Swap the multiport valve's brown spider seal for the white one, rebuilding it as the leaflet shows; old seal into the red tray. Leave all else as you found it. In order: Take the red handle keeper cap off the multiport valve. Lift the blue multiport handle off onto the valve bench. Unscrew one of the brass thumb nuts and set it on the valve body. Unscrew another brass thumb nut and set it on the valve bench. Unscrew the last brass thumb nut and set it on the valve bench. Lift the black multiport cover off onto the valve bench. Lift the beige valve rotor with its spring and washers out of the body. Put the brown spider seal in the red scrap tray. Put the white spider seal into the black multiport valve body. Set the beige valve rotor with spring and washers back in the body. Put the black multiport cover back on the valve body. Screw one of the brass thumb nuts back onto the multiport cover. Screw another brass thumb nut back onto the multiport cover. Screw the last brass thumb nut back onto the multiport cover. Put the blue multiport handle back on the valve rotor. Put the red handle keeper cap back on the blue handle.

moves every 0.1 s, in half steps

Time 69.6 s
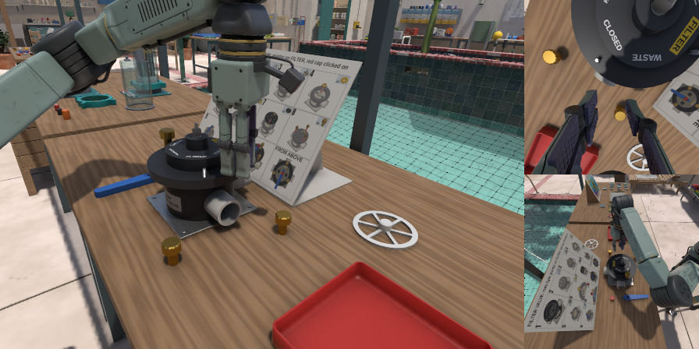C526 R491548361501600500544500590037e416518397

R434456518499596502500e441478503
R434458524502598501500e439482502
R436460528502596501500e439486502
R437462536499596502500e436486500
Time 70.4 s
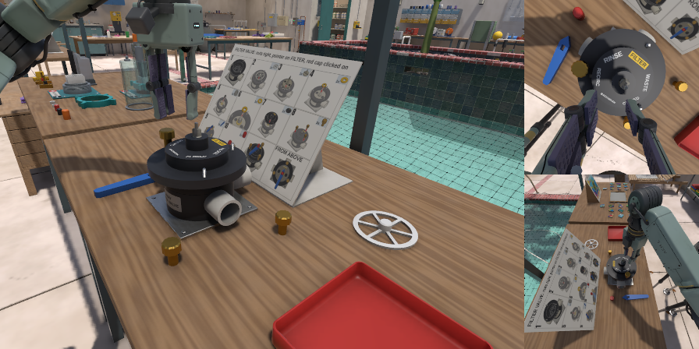C526 R464533378501600500594499466037e387512397

R452500562499594502500e436490487
R461518554502590501500e442496489
R471536546502586501500e458520502
R484550529500576500500e471524504
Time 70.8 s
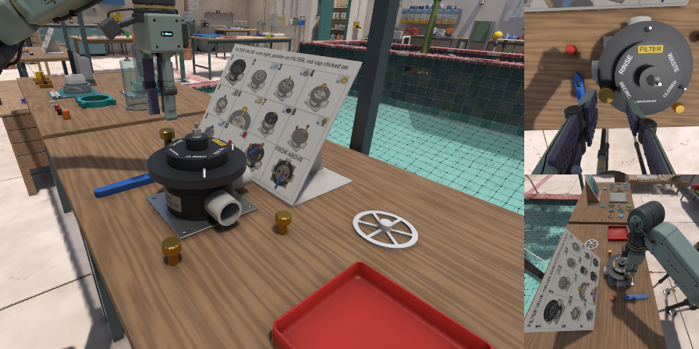C526 R457538389500600500553500415037e375513395

R494554513500564500500e482528509
R499542502502540501500e494528511
R500530500500518500483e497520507
R500518500500504500500e497510503
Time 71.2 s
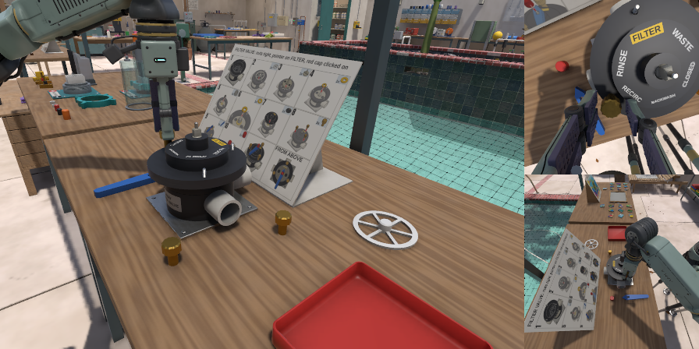C526 R456547390500600500530500405035e373519397

R500506500500498500500
hold
hold
hold
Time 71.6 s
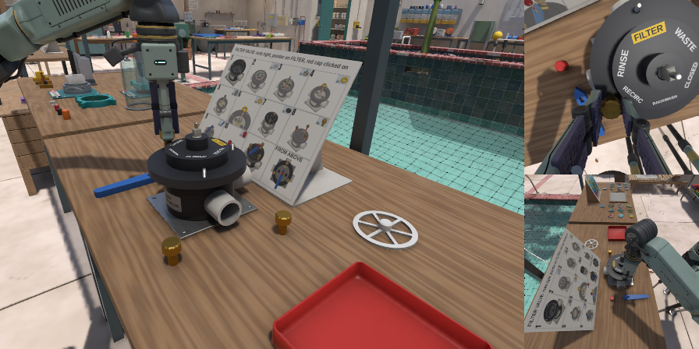C526 R456547390500600500531500405025e373519397

R500498500500498500493
R500498500500498500504
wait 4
R501496498
hold
hold
R501496498500454500500
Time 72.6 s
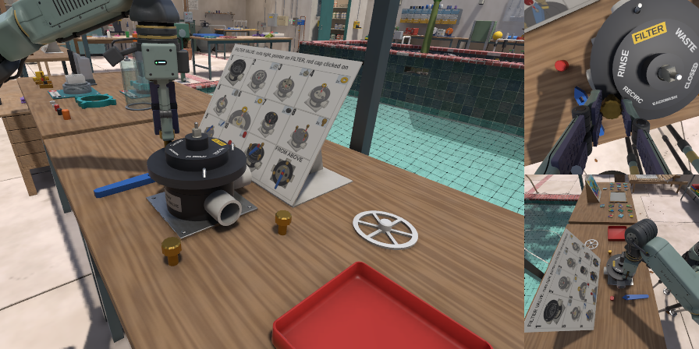C526 R456547390500600500531500405025e373519397

R501496498500408500500
R500496497501388498500e479440465
R500496497500388500500e486456473
R500496497500388500500e496478486
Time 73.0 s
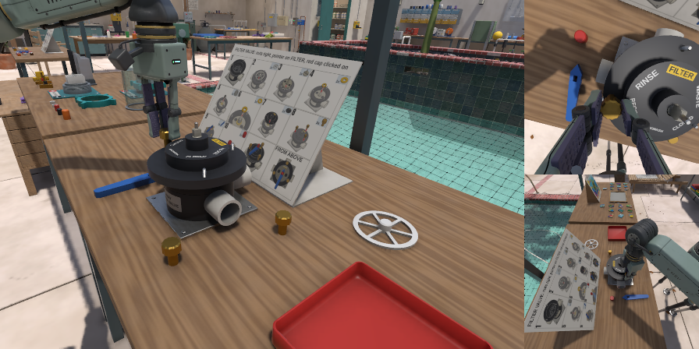C526 R456547390500600500588500453025e369510392

R501496498500390500500e501492496
R501496498500390500500e503502503
R501496498500390500500e505504504
R503496497500388500500e503500503
